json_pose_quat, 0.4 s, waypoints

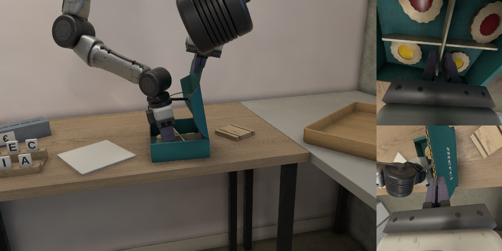R 237 -51 1047, -13 39 -91, 93 -26 -24, 2. L 146 -11 839, 14 -3 -99, -17 -99 0, 16. Base. Camera -139 -894 1181, 35 88 -32, 92 -39 -4
{"right": {"position": [0.237, -0.051, 1.047], "rotation": [0.200, -0.791, -0.575, -0.064], "gripper": 0.002}, "left": {"position": [0.146, -0.011, 0.839], "rotation": [0.007, 0.994, -0.085, 0.073], "gripper": 0.016}, "base": [0.000, 0.000, 0.000]}

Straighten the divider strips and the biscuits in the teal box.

{"right": {"position": [0.237, -0.051, 1.046], "rotation": [0.202, -0.791, -0.574, -0.064], "gripper": 0.000}, "left": {"position": [0.146, -0.011, 0.838], "gripper": 0.000}}
